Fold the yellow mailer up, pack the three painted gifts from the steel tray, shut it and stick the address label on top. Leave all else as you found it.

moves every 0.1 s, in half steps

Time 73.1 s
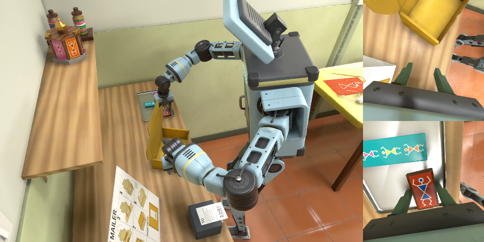C543 R471775568500600501595500533062e532687601 L493744428503597526597491521055e542674359

hold
R500500500500500500497
hold
R500496500
R500476500
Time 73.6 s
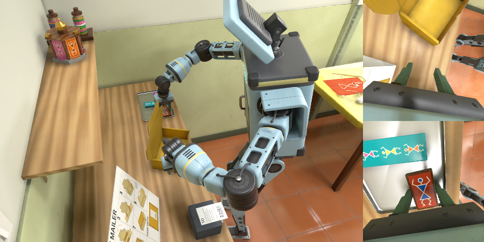C543 R471775568500600501595500533058e532686601 L492744428503597526597491521055e542674359

R501454498
R504446493
R509450484
R509452480e499470509
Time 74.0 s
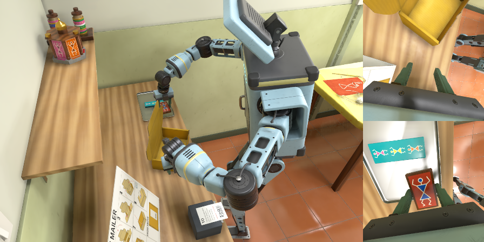C543 R471764566500600501595500533058e533681604 L493744428503597526597491521055e542674359

R508456482e500470507
R506472490
hold
hold
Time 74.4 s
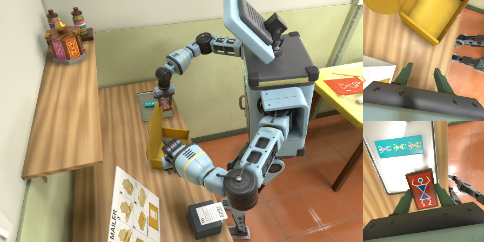C543 R473758563500600501595500533058e533677605 L493744428503597526597491521055e542674359

hold
hold
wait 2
R500498500
hold
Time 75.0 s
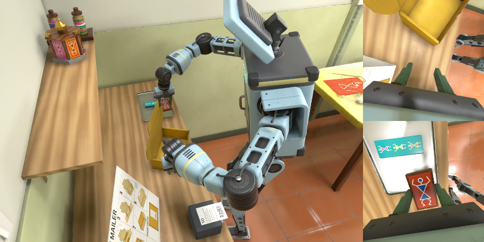C543 R473758563500600501595500533058e533677605 L492744428503597526597491521055e542674359

hold
hold
R528484477500484500500
R554468455500468500500
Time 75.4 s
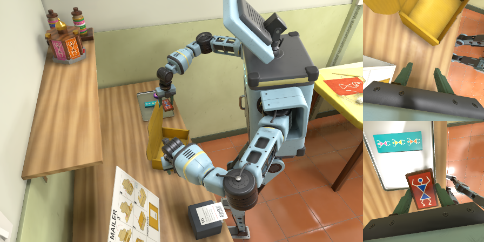C543 R477756560500600501592500540058e533677606 L492744428503597526597491521055e542674359

R565458448500462500500
R566460446500462500500
R564462447500462500500e503476506
R562462446500462500500e497476501
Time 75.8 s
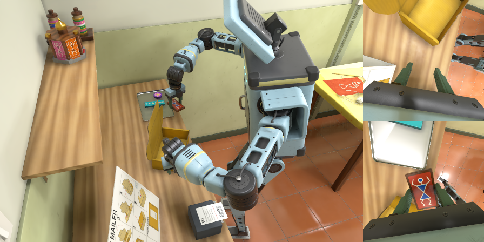C543 R490747549499600501576500564058e535672609 L493744428503597526597491521055e542674359

R553468441500462500500e488482488
R541476434499464497500e478490475
R521486424499470497500e467496457
R506496415500476500500e459502439
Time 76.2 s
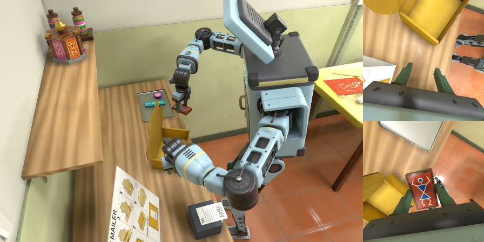C543 R498743533499600501558500582058e531669603 L493744428503597526597491521055e542674359

R490506406500478500500e454508424
R480514400500478500500e454514413
R478518396498478499500e458518406
R475514397500478500500e465514403
